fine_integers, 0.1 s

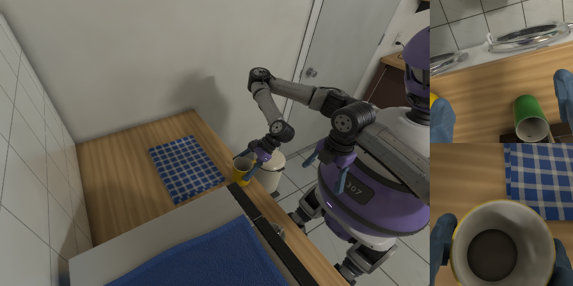R 476 -280 79, 65 -15 -74, -23 -97 0, 86. L 375 -38 230, 0 0 -100, 0 100 0, 100. Camera 864 162 744, -38 -63 -68, -87 50 2
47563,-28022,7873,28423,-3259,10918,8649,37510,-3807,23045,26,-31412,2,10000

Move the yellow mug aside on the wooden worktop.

49231,-27767,9679,28481,-3074,10945,7664,37487,-3779,23063,26,-31416,8,10000
